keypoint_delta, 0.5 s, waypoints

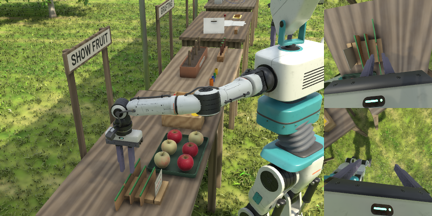R 624 600 1928, 0 100 0, 82 0 57, 128. L -170 825 1137, 0 100 0, -96 0 28, 28. Base. Camera 926, -2 45 89, 100 4 0

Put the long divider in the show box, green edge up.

R500500500 L500549498 B501500500
